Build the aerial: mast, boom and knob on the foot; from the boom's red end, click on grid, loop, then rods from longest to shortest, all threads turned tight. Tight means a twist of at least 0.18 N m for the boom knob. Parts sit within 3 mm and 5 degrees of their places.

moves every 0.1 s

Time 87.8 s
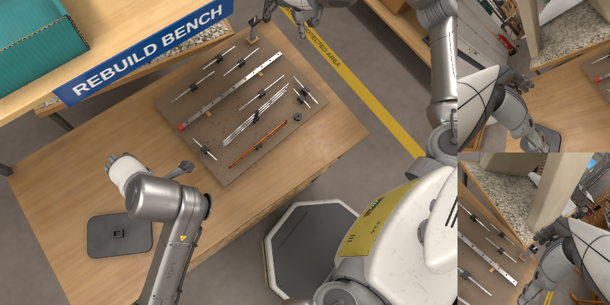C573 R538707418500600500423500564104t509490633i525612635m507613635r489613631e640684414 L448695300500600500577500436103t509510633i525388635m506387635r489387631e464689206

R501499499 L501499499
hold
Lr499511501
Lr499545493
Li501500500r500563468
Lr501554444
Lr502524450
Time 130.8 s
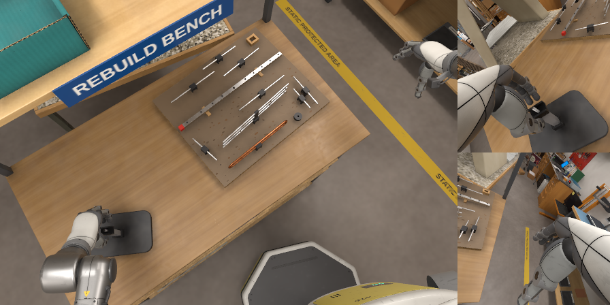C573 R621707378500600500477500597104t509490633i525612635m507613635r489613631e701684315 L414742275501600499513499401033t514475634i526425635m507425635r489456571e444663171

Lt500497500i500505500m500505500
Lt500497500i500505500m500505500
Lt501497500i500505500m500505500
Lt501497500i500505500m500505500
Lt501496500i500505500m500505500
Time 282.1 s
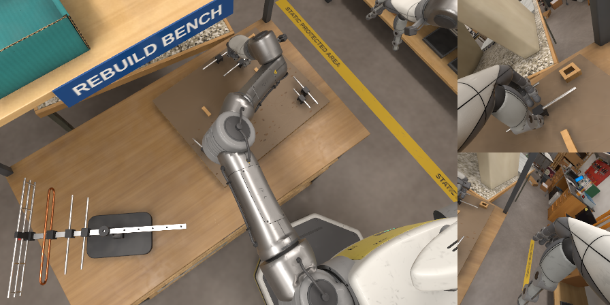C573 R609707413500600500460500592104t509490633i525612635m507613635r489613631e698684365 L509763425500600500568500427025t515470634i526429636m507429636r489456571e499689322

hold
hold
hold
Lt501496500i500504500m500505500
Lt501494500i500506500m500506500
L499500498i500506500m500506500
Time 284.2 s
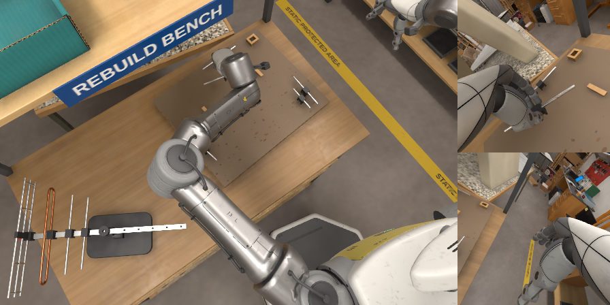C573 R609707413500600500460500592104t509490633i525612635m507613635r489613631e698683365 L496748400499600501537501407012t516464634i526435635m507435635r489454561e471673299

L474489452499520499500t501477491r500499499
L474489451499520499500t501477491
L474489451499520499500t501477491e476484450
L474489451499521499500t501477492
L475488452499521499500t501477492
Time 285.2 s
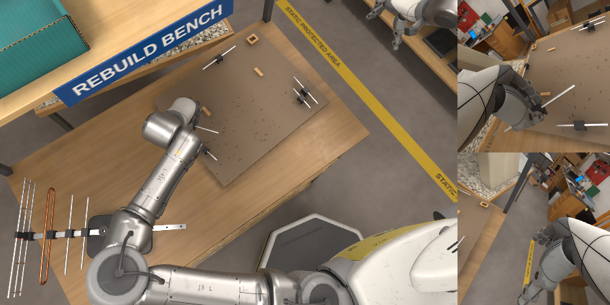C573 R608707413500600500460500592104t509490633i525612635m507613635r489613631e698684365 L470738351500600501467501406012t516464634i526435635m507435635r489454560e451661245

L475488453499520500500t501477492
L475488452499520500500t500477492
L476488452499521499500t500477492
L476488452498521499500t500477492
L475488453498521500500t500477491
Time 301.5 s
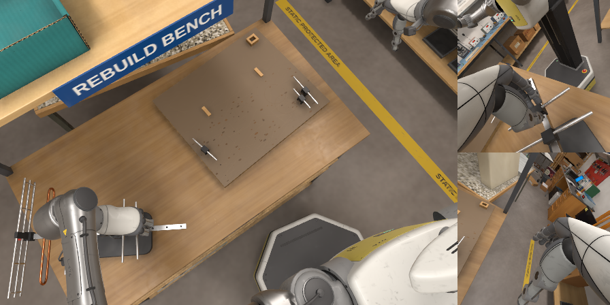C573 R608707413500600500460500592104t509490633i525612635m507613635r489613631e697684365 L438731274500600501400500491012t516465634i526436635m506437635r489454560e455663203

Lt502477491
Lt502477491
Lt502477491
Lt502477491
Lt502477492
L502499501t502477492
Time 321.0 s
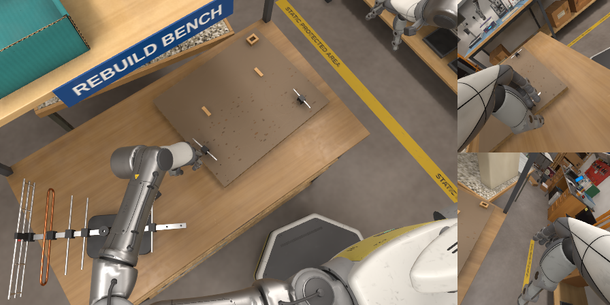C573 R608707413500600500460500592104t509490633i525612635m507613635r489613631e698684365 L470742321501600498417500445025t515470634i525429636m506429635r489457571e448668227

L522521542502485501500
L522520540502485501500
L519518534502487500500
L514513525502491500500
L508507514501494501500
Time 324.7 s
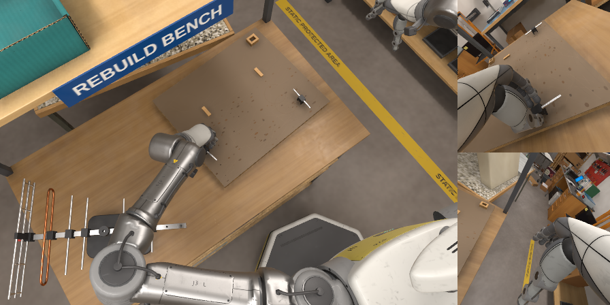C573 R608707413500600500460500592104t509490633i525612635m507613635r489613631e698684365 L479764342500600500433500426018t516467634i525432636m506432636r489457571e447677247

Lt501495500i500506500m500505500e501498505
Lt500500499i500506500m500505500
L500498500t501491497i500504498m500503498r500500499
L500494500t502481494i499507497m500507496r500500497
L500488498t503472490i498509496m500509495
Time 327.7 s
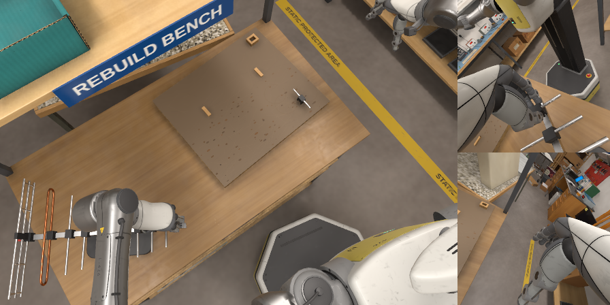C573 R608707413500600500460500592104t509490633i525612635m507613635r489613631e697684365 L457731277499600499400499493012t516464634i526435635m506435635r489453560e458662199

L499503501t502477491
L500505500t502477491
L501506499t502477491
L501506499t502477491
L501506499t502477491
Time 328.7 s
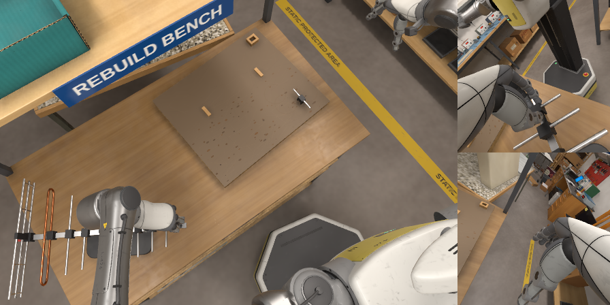C573 R609707413500600500460500592104t509490633i525612635m507613635r489613631e697684365 L457736277499600499400499495012t516464634i526436635m506435635r489453560e456663201

Lt502477492m500510496
Lt502476491i498511496
L499503499t502476491
L501499498t502476491
L501496498t502476491
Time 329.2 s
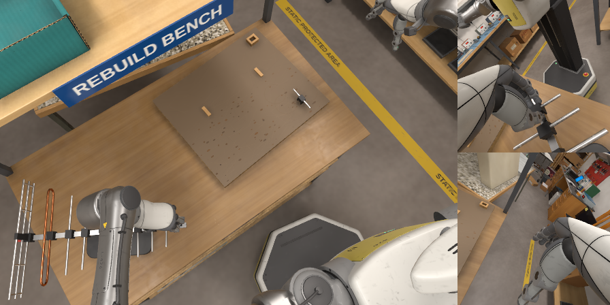C573 R608707413500600500460500592104t509490633i525612635m507613635r489613631e697684365 L457736277499600499400499495012t516464634i526435635m507435635r489453560e456663201

L501494499t502476491
L502494499t503476491m499511495
Lt503476491
Lt503476491
Lt503476491
Lt502481494i498509497m500508496
L502498499t501494498i499503499m500503499
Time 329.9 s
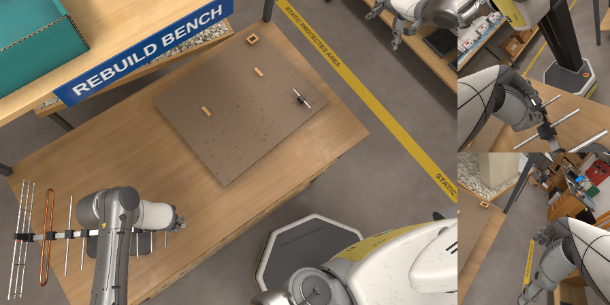C573 R608707413500600500460500592104t509490633i525612635m507613635r489613631e698684365 L457735277499600498400499495013t516464634i526435635m507435635r489453560e456663201

L502500499t500501500i500499500m500499500
hold
L501498500i500499500m500499500
L501494500t500500499i500499500m500499500
L501489499t500502500i500497500m500497500
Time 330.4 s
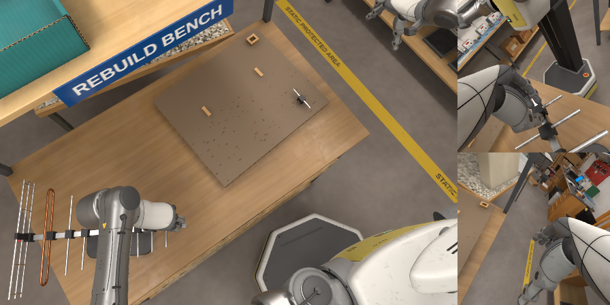C573 R608707413500600500460500592104t509490633i525612635m507613635r489613631e698684365 L457734277499600499400499495017t516467634i526433635m506433635r489453560e456663201

L501484499t499504500i500496500m500496500
L502480500r500501503
L505476504t500502500r500501505
L510475510500499500500r500501506
L519484519500497500500r500501506
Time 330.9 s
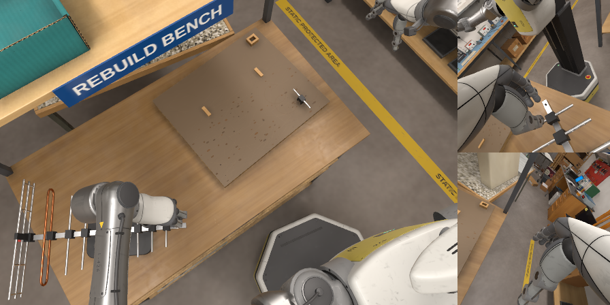C573 R608707413500600500460500592104t509490633i525612635m507613635r489613631e698684365 L460723280499600499400499494024t515470634i526429635m507429635r489455566e457662200

L528495528500495500500r500501505
L534504535500495500500r500502504
L537508538501494500500e490501529
L538511539501494499500
L539510539501494499500r500500501
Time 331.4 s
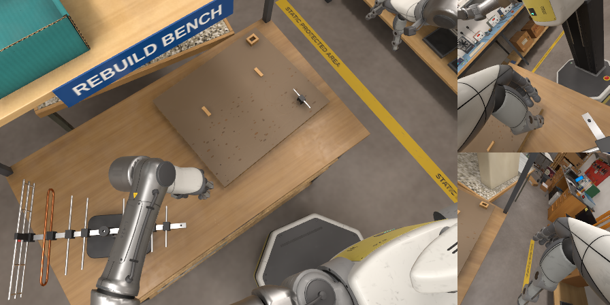C573 R608707413500600500460500592104t509490633i525612635m507613635r489613631e697684365 L475726297499600498401499485024t515470634i526429635m506429635r489457571e453663213

L539512539501494499500
L539511539502494500500
L539511539502494500500e494505541
L538511539501493500500e496504543
L539511539501493499500e498504545
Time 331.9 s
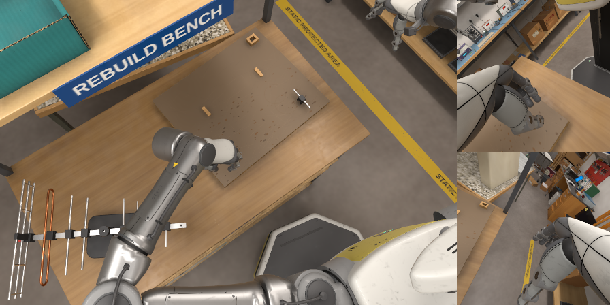C573 R608707413500600500460500592104t509490633i525612635m507613635r489613631e698684365 L495732318499600498403499474024t515470634i526429635m506429635r489457571e449665233

L539511539502494499500e500505545
L538511539502494500500e503505548
L538511539502494500500e506505549
L538512539502494500500e509505550
L538511539502494500500e512504550
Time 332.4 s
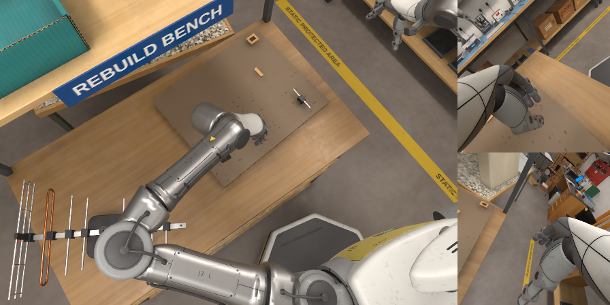C573 R608707413500600500460500592104t509490633i525612635m507613635r489613631e698684365 L516739341500600498407499463024t515470634i526429635m506429635r489457571e451667258

L538511539501493500500
L538511539502493500500
L538512539502494500500
L538512539502494500500e524505548
L538511539502494500500e527505547
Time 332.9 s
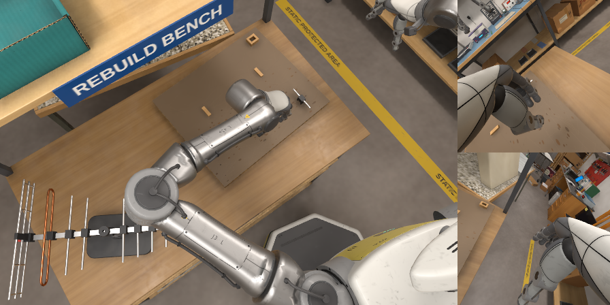C573 R609707413500600500460500592104t509490633i525612635m507613635r489613631e698684365 L536745362499600498412499452024t515470634i526429635m506429635r489457571e461669283

L538511539502494500500e529505544
L537512539502493499500e531508543
L537511539502493500500e533507540
L536510538502494500500e535510539
L534510535502495500500e535511535
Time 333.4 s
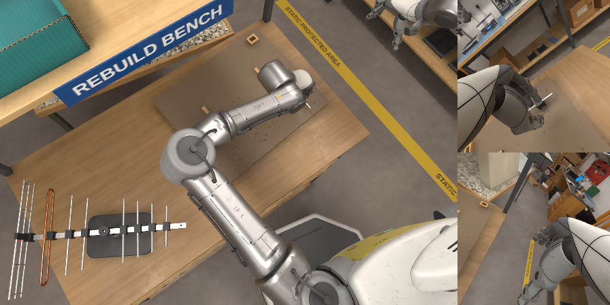C573 R609707413500600500460500592104t509490633i525612635m507613635r489613631e698684365 L555750382500600499418499443024t515470634i526429635m506429635r489457571e477672305

L527509528502495500500
L518506519
L508502509501498500500
hold
hold
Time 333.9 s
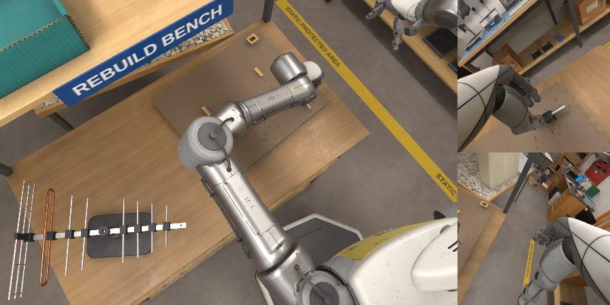C573 R609707413500600500460500592104t509490633i525612635m507613635r489613631e698684365 L562753390500600499420499440024t515470634i526429635m506429635r489457571e486674313

hold
hold
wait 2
L499500498
hold
hold
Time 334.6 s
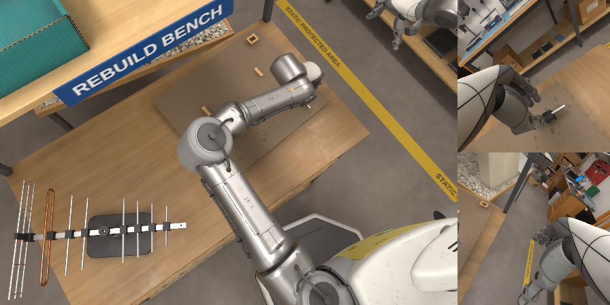C573 R609707413500600500460500592104t509490633i525612635m507613635r489613631e698684365 L561753390500600499420499440024t515470634i526429635m506429635r489457571e486674313

hold
L500506497
L501514496501500499500
L501519497
L500519498
L499516498e503511504
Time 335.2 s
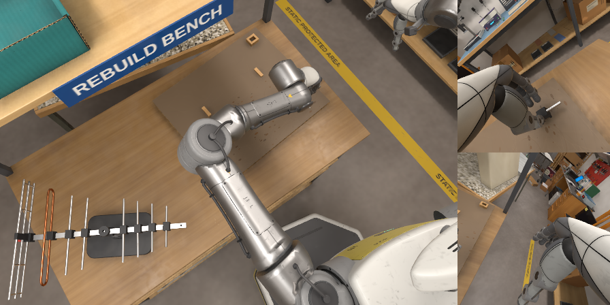C573 R609707413500600500460500592104t509490633i525612635m507613635r489613631e698684365 L562760389500600500420500440024t515470634i526429635m506429635r489457571e485679313

L499513498e503506503
Le502504502
hold
L500499498
hold
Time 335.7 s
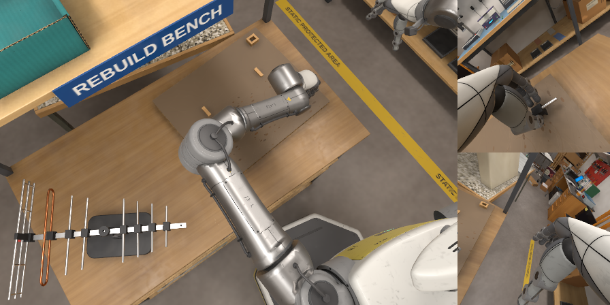C573 R609707413500600500460500592104t509490633i525612635m507613635r489613631e698684365 L562763389501600500420500440024t515470634i526429635m506429635r489457571e486680314

Lt500499500i500502500m500502500
L500500499t501496500i500505500m500505500
L500501499
Lt501496500i500505500m500505500
Lt501497500i500505500m500505500
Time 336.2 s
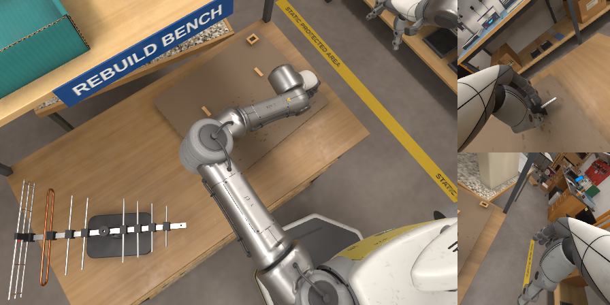C573 R609707413500600500460500592104t509490633i525612635m507613635r489613631e698684365 L562764389501600500420500440016t516467634i526434635m506434635r489457571e486680314

Lt500501500i500505500m500502500
L499498499t500495499i499502499m500502499
L499495498t501485496i498505498m500505497r500500497
L499489497t503475491i498508496m500509495
L495479492500501500500t502476491i498511496m499510495r500500497
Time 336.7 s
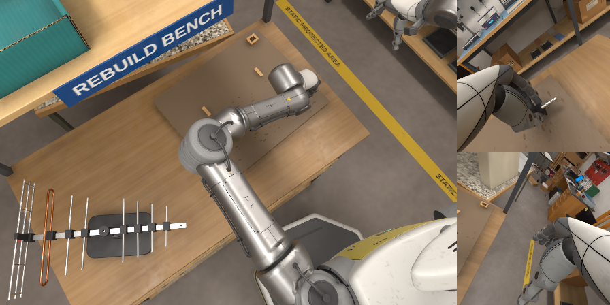C573 R609707413500600500460500592104t509490633i525612635m507613635r489613631e698684365 L562762389500600500420500440013t516465634i525436636m507436635r489456569e486679313

L488472485500502500500t502477492i498513496m499512495r500500497
L478473473500504500500t502478492i498513495r500500497
L470479463500505500500t502478492r500500497e470485470
L465483457500506500500t502477492r500500497e467487464
L464485456499506500500t502477492i498512496r500499497e467490461
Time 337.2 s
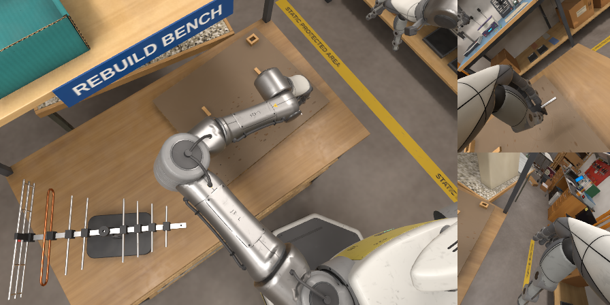C573 R609707413500600500460500592104t509490633i525612635m507613635r489613631e698684365 L550750375500600502416501445012t516465634i525436635m506436635r489456565e472671300

L463486455499506500500t502477492r500499497e469493459
L463486455499506500500t502477492e471495457
L464487455498507500500t502477492r500499498e473497455
L463487455498507500500t502477492e476497454
L463486455499507500500t502477492r500499499e479496452
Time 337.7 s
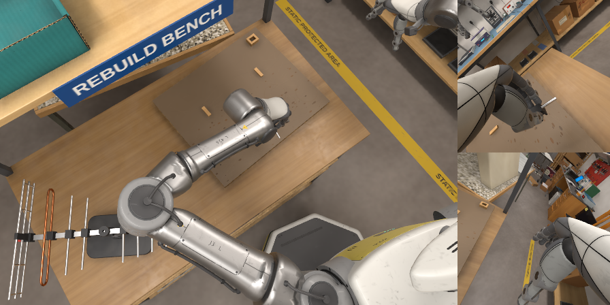C573 R609707413500600500460500592104t509490633i525612635m507613635r489613631e698684365 L531743353501600501411501455012t516465634i525436636m506436635r489455561e457667275

L463486456499506500500t501477492r499499499
L464486455498506500500t501477492
L464486455498506500500t501477492
L464486456498507500500t501477492
L463486456499507501500t501477492e496495452
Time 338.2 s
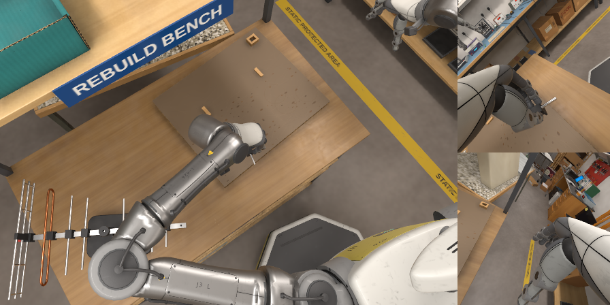C573 R608707413500600500460500592104t509490633i525612635m507613635r489613631e698684365 L514737332501600501407501464012t516465634i525436636m506436635r488454560e449665247

L463486456499506500500t501477492e499494452
L464486456498506500500t501477492e501495453
L464486456498506500500t501477492e504496456
L463486456498507500500t501477492
L463486456499507500500t501477492
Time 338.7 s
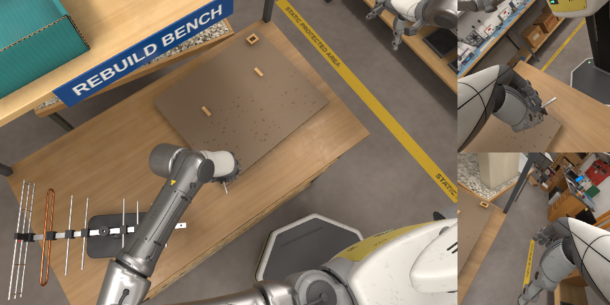C573 R608707413500600500460500592104t509490633i525612635m507613635r489613631e698684365 L493729308501600501403501476012t516465634i525436636m506436635r488454560e451663221

L464486456499506500500t501477492
L464486456498506501500t501477492
L464486456498506501500t501477492
L465490458498506500500t501477492
L469496462499506500500t501477492
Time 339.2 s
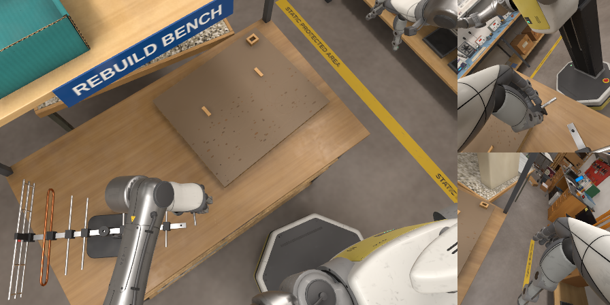C573 R608707413500600500460500592104t509490633i525612635m507613635r489613631e698684365 L476723288500600501401501485012t516465634i525436636m506436635r488454560e457662200

L477508472499505500500t501477492
L486518482t501477492
L493520491498501501500t500477492
L498515496t500477492
L501507499t500477492
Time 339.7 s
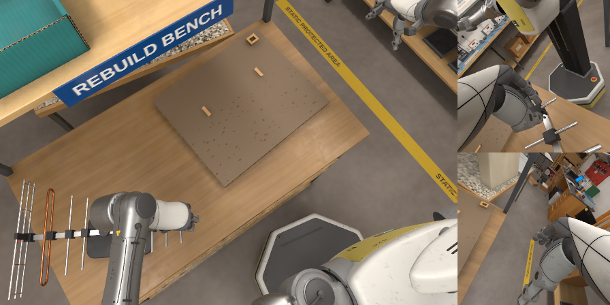C573 R608707413500600500460500592104t509490633i525612635m507613635r489613631e697684365 L467730277501600500400501491012t516465634i525436635m506436635r488454560e459662196

Lt500477492
L501499499t500477492
Lt500477492
Lt500477492
Lt500477492
L501499500t500477492
L502499500t500477492
Lt500477492
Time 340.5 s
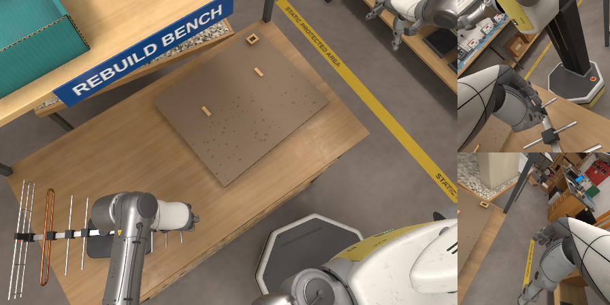C573 R608707413500600500460500592104t509490633i525612635m507613635r489613631e697684365 L468730277500600500400500491012t516465634i525436635m506436635r488454560e459662196

Lt500477492
Lt500477492
Lt500477492
L500499500500502500500t500477492
L499500501500504501500t500477492m500511495
L499502502500504501500t499477492
L499505501t499477492
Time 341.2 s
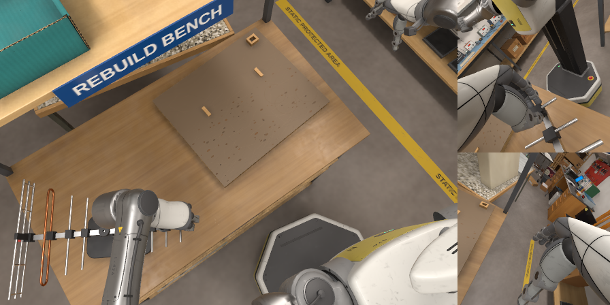C573 R608707413500600500460500592104t509490633i525612635m507613635r489613631e697684365 L467731278500600500400500495012t516465634i525436635m507436635r488454560e458662198

L500506499t499477492
L501506499t499477492
L501506499t499477491
L501507499t499477491
L500507499t499477492
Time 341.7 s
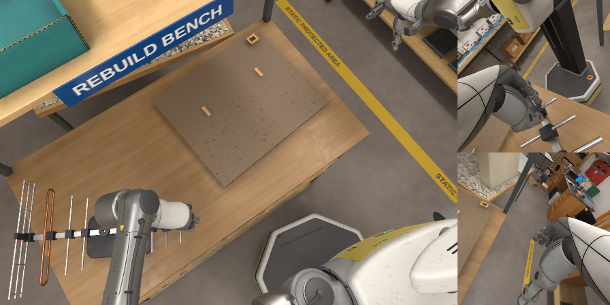C573 R608707413500600500460500592104t509490633i525612635m507613635r489613631e697684365 L467735278500600500400500495012t516465634i525436635m508436635r488454560e458662199

L500507500t499477492
L499506500t499477492
L499507500t499477492
L498508500t499477492
Lt499477492
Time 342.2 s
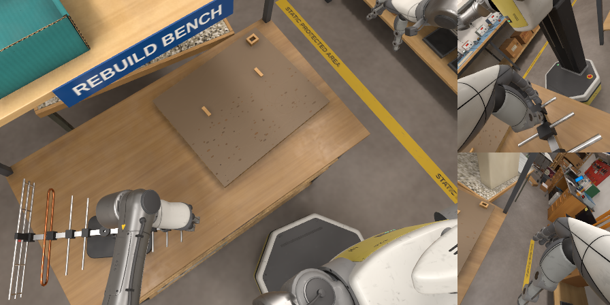C573 R609707413500600500460500592104t509490633i525612635m507613635r489613631e697684365 L467737278500600500400500495012t516464634i525435636m508435635r488454560e457663200

L498502499t499479492m498513494
L499497498t499480493i498514495
L500494497t499480493
L501492498t499480492
L501493499t499478492i498512496m500512495
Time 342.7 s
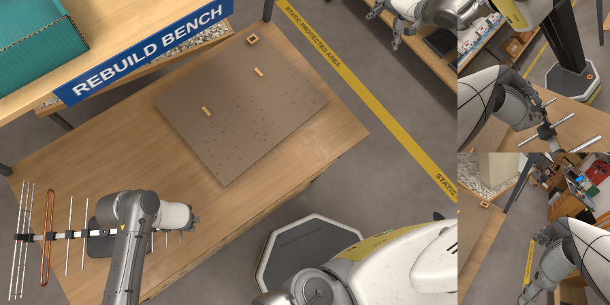C573 R608707413500600500460500592104t509490633i525612635m507613635r489613631e697684365 L467736278500600500400500495012t516465634i526437635m506437635r488454560e457663199

Lt499476491m500510495
Lt499476491
Lt499476491
Lt499476491
Lt499488496i499505498m500505498
L502499500t500501500i500501500m500501500
L502500499i500499500m500499500
hold
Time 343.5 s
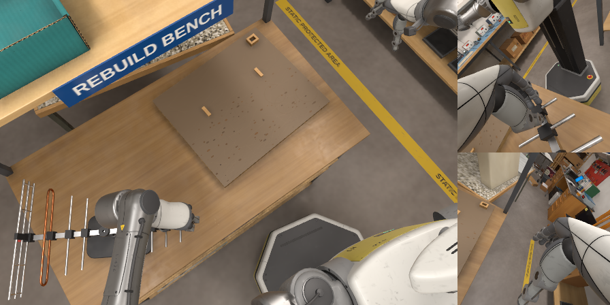C573 R608707413500600500460500592104t509490633i525612635m507613635r489613631e697684365 L467736278500600500400500495015t516467634i526436636m507436636r488454560e457662199

L501497499t500500499i500499500m500499500
L501492500i500498500m500499500
L501486500t499504500i500495500m500495500r500500501
L501482499i500494500m500494500r500502505
L498477498t500502501r501503507
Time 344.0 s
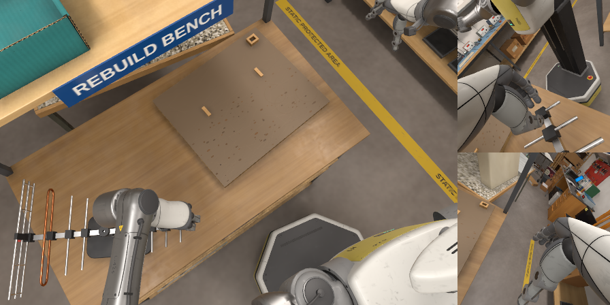C573 R608707413500600500460500592104t509490633i525612635m507613635r489613631e697684365 L467732278500600500400500495021t515470634i526432636m507432635r488454561e458662198

L494472496r501503507
L490466494r501501506
L488460492r500500504
L489463492
L492472494
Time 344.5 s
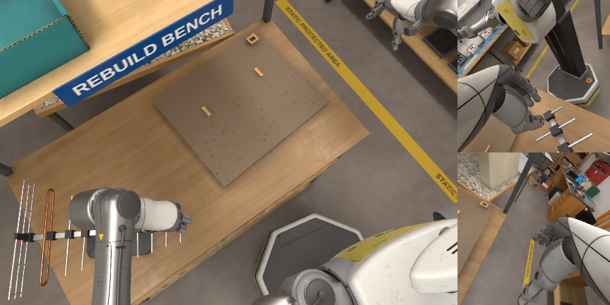C573 R608707413500600500460500592104t509490633i525612635m507613635r489613631e697684365 L462713275499600500400500495025t515471635i526429636m507429635r489457571e460661195

L495483496r500500501
hold
hold
hold
hold
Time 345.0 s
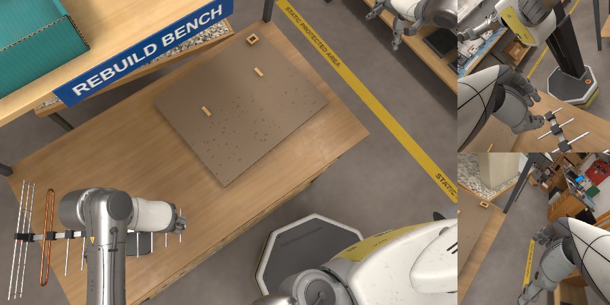C573 R608707413500600500460500592104t509490633i525612635m507613635r489613631e697684365 L461709274500600500400500495025t515471635i526429636m507429635r489457571e460661195

L504508501
L508518503500499500500
L513530505501497500500
L515535506501497500500
L514530504501498500500
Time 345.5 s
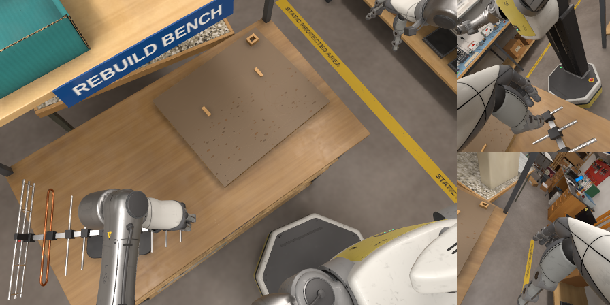C573 R608707413500600500460500592104t509490633i525612635m507613635r489613631e697684365 L466722277500600500400500492025t515471635i526429636m507429635r489457571e460661196

L510520503501498500500
L505510501
hold
hold
L501499499
L501500499
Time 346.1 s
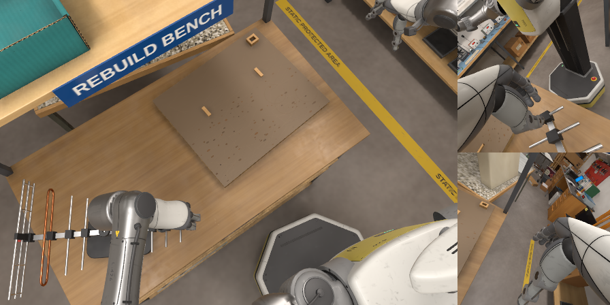C573 R608707413500600500460500592104t509490633i525612635m507613635r489613631e697684365 L467726277500600501400500490025t515470635i526429636m507429635r489457571e459661196

L500506500
L499513501500501499500
L499516501
L500516500
L501513499
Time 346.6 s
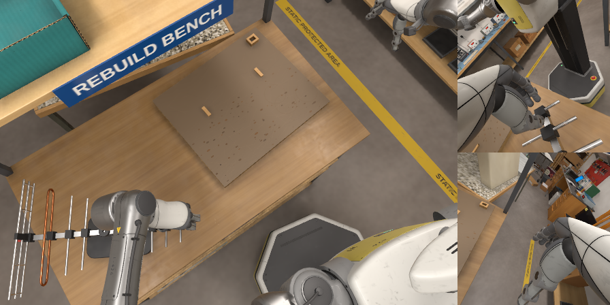C573 R608707413500600500460500592104t509490633i525612635m507613635r489613631e697684365 L467733278501600500400501491025t515470635i526429636m507429635r489457571e458662198

L501509498
hold
L501500499
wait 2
Lt501497500i500503500m500502500
Lt501494500i500506500m500505500
